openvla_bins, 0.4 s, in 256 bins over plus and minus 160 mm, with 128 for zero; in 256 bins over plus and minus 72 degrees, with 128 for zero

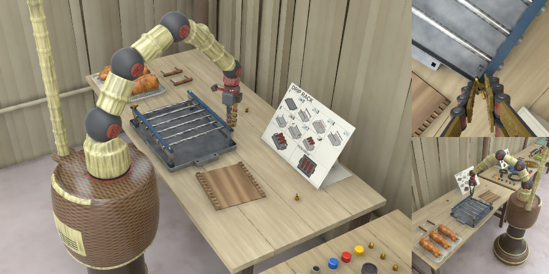R 109 -60 2363, 0 82 58, 40 -53 75, 15. Base. Camera 1462, 0 -81 -58

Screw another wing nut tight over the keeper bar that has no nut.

128 128 128 129 199 179 16 128 128 128
